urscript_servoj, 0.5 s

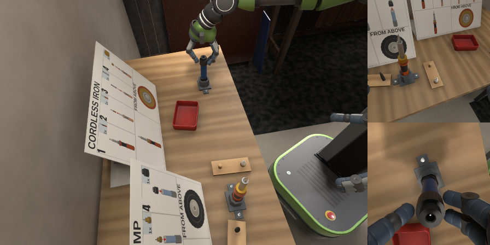R joints 47 7 78 8 -46 168, 425 -575 142, 0 1 -100, -78 63 0, 31, tips 0 -24 145, 12 24 147, -12 24 147. L joints -17 -9 104 63 -81 35, 459 -58 289, 55 -61 -57, -75 -66 0, 126, tips 0 75 145, 12 -74 147, -12 -74 147. Torso joints 838. Camera 786 -54 682, -23 -50 -84, -84 53 -9
servoj([0.8235, 0.1274, 1.3582, 0.1376, -0.7964, 2.9384]) # right
rq_move(192) # right
set_thumb([0.000, -0.024, 0.145]) # right
set_index([0.012, 0.024, 0.147]) # right
set_middle([-0.012, 0.024, 0.147]) # right
servoj([-0.2964, -0.1601, 1.8231, 1.0916, -1.4084, 0.6033]) # left
rq_move(0) # left
set_thumb([0.000, 0.075, 0.145]) # left
set_index([0.012, -0.074, 0.147]) # left
set_middle([-0.012, -0.074, 0.147]) # left
set_torso([0.838])

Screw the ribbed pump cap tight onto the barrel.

servoj([0.9091, 0.1934, 1.2747, 0.6036, -1.0728, 2.0719]) # right
rq_move(187) # right
set_thumb([0.000, -0.025, 0.145]) # right
set_middle([-0.012, 0.025, 0.147]) # right
